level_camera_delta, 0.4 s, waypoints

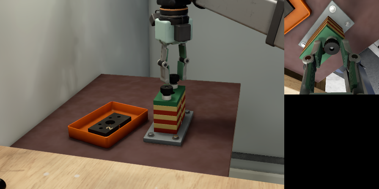R 67 276 830, 0 100 0, 89 0 45, 33. Base. Camera 399, -1 36 93, 100 3 0

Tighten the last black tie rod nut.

R500500500500498500484 B500500500
